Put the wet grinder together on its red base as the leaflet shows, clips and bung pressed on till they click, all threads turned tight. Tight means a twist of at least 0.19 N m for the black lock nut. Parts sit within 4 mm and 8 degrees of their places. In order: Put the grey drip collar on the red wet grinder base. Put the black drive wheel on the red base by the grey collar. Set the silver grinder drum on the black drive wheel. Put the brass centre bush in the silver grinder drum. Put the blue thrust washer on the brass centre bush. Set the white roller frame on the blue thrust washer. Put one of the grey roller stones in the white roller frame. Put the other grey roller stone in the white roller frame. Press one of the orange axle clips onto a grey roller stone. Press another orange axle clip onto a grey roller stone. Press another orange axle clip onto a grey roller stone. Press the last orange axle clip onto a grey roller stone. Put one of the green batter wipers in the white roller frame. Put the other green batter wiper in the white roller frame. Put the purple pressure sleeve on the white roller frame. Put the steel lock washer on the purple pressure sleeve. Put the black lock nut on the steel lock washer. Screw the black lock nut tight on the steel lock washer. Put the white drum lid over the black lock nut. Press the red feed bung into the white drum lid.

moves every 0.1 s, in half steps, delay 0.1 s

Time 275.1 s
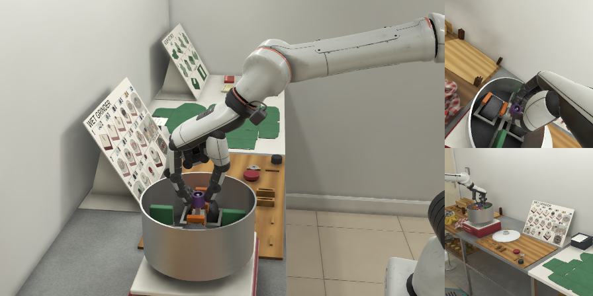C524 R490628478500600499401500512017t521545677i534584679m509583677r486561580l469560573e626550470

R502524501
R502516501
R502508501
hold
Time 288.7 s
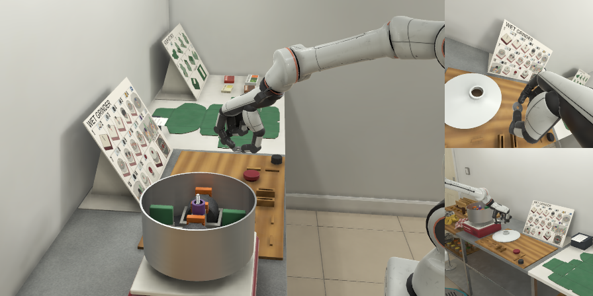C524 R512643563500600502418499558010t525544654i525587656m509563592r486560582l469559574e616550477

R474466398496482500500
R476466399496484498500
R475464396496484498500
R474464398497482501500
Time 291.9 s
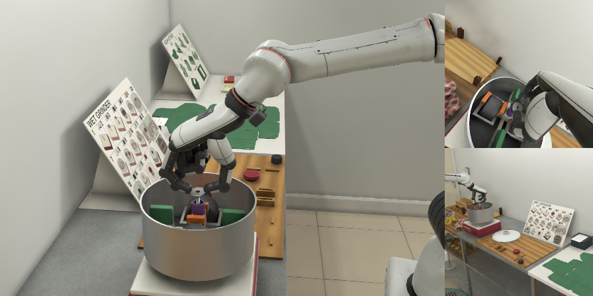C524 R489627478500600498401500512010t525544654i525587656m509563592r486560582l469559574e626550470

R504504506487500505500
R501506503
R502508501
R502508501
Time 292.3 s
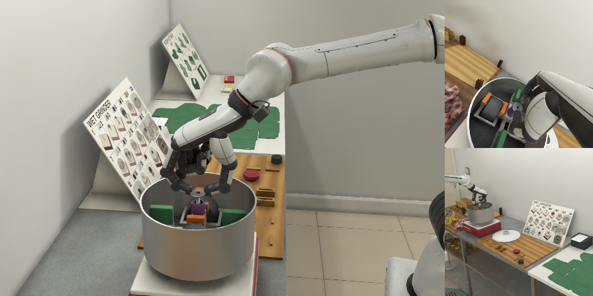C524 R490629478497600492401498512010t525544654i525587656m509563592r486560582l469559574e626550470

R502506501
hold
hold
hold
R502506501
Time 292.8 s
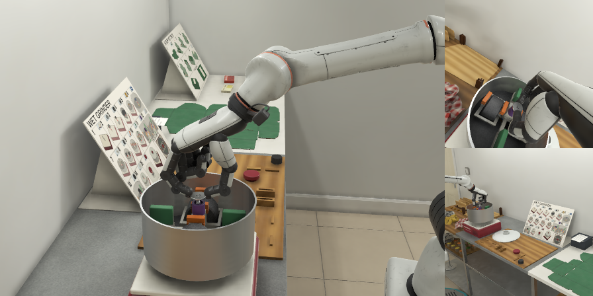C524 R490630478497600492401498512010t525544654i525587656m509563592r486560582l469559574e626550470

R501514503
R502516501
R502512501
R502506501
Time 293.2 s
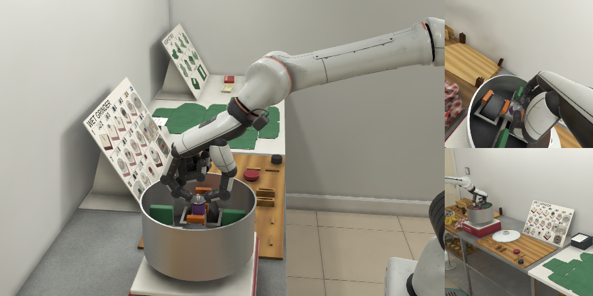C524 R490633478498600492401498512010t525544654i525587656m509563592r486560582l469559574e626550470

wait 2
Rt500502500i500498500
Rt499500500i500499500
Rt500499500i500501500
Rt500498500i500502500
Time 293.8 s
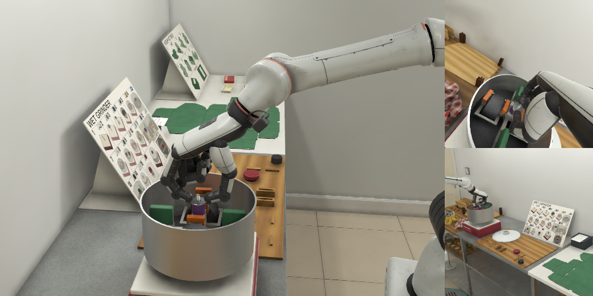C524 R490633478497600492401498512010t525544654i525587656m509563592r486560582l469559574e626550470

Rt500497500i500503500
Rt500497500i500503500
Rt500496500i499506500m500499505r500498503l500499502
Rm500500508r501496505
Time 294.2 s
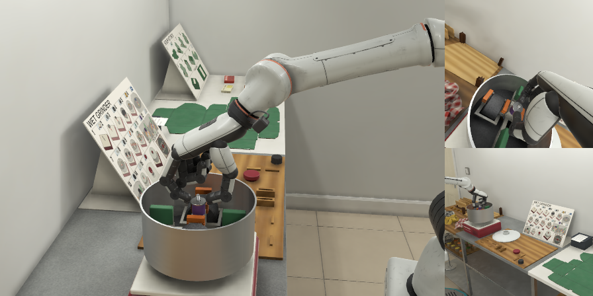C524 R490633478497600492401498512016t525540654i525592656m509562593r486559583l469558575e626550470

Rt499498500m500500509r500498509l501496505
Rm500500507l501497505
Rm500499505r500501505l501498504
Rm500500503r500500503l501500502
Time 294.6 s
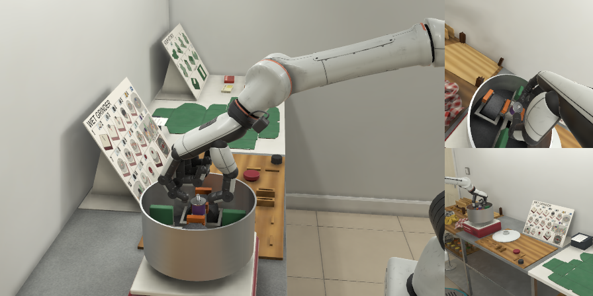C524 R490633478497600492401498512019t524538654i524595656m509562603r486557592l470555581e626550470

Rm500500502r500500502l501500503
hold
Rl500500502
Rl500501502
hold
R502494501
R502484501
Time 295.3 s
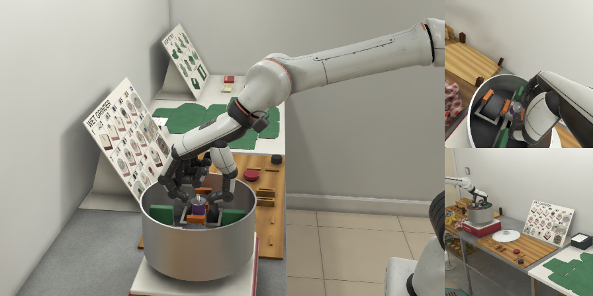C524 R490633478497600492401498512019t524538654i524595656m509562605r486557594l470555585e626550470

R502476501
R502476501
R500482500
hold
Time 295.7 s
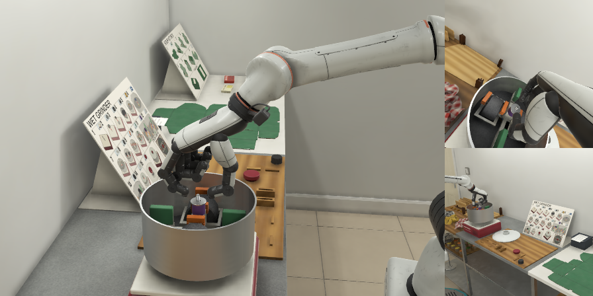C524 R490629478497600492401498512019t524538654i524595656m509562605r486557594l470556585e626550470

R502498501
hold
hold
Rt500499502i500502503m500500501
Rt501491511i499513513m499501516
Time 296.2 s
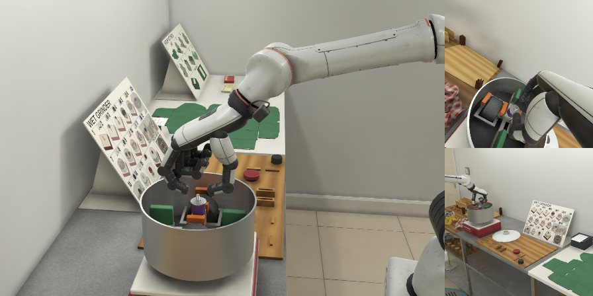C524 R490628478497600492401498512020t524538655i524596657m509562606r486557594l470556585e626550470

Rt500472521i501532521m498513544
Rt501461520i507544516m498554565
Rt498462509i509535505m501582551
Rt497476499i505513499m502569522
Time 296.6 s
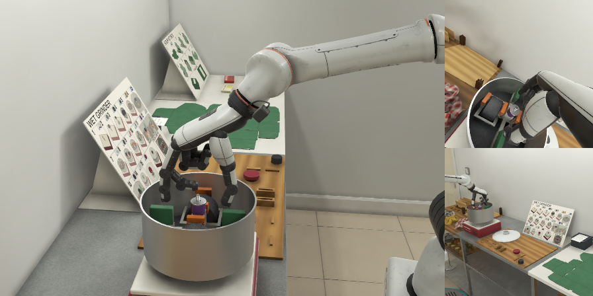C524 R490628478497600492401498512111t524497678i530644678m507614676r486557594l470556585e626550470

Rt497487497i504505499m502532502
Rm501510499
hold
hold
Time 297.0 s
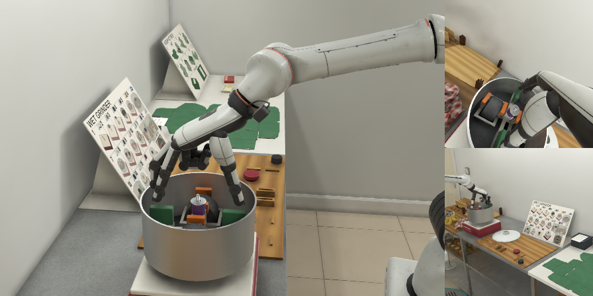C524 R490628478497600492401498512136t521484675i534648677m509648678r486557594l470556585e626550470

R501482503t500505501i500492501m500492500
R503466508t500511501i500486501m500487500
R511452525t500515501i500487500m500487500
R518448546t500513500i500489499m500488500
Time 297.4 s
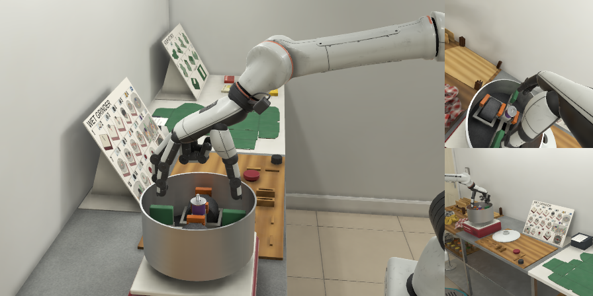C524 R490622481497600492401498512119t521495676i534635678m509636678r486557594l470556585e628550470

R526462572503500499500t500513500i500488500m500488500
R531484589t500513500i500487500m500488500
R534506597t500514500i500486500m500488500
R536518598t500512500i500488500m500488500
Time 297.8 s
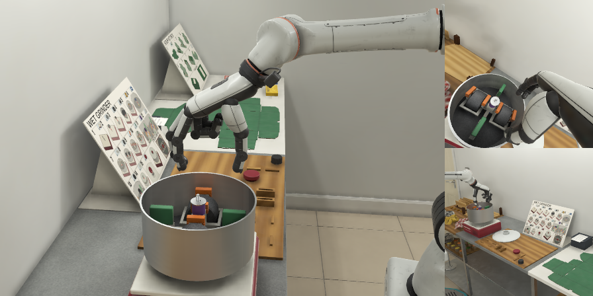C524 R497618499497600493401498512086t521513676i534618678m509621678r486557594l470556585e629550468

R536526598t500510500i500488500m500488500
R533530595503500499500t500510500i500488500m500488500
R533534595t500509500i500495500m500489500
R533534595503502497500t500509500i500496500m500495500
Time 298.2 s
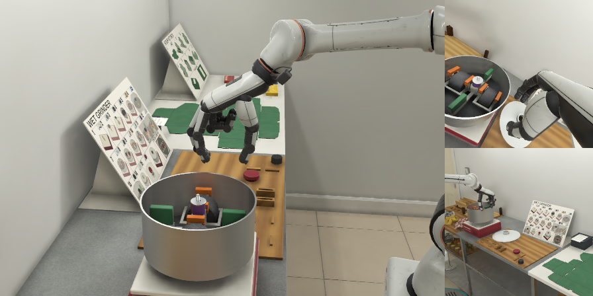C524 R505624520497600493401498511058t521526676i534604678m509605678r486557594l470556585e626550469

R534534593t500502500i500497500m500496500
R533534595t500503500
R534534593503500499500i500499500
R534534593504500500500t501510499i500496500m500495499r500501497l500500497
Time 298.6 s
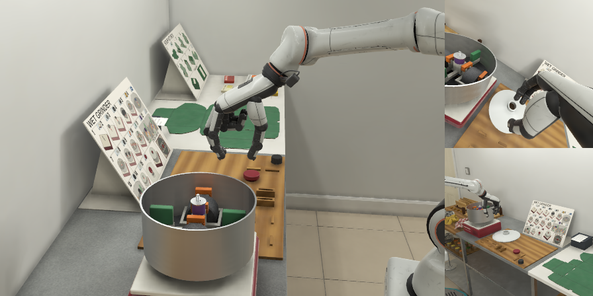C524 R512632540498600494401499512050t521530677i534601678m509601678r486557594l470556585e620550474

R534534593t500501500i500500501m500499500r500500501l500500499
R533536595i500501500m500501500r500500501l500500501
R532534592503500497500
R533534590
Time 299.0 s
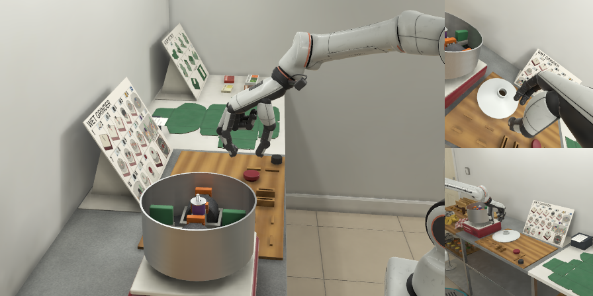C524 R520640561499600496401499511048t522532676i534601678m509600678r486557594l469556585e614551484

R534534593
R534534593503502499500
R532534592504502500500
R534534593
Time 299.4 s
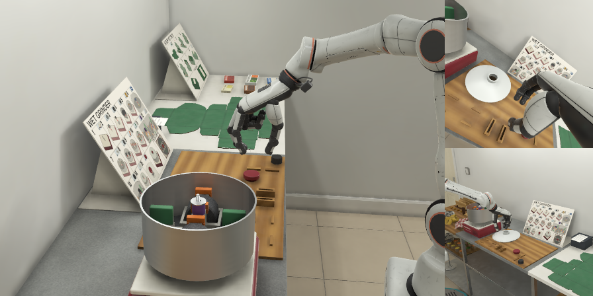C524 R528648582499600497401499512048t521532676i534601678m509601678r486557594l469556585e609555498

R535532591
R533532590
R532534592504500500500
R532534592
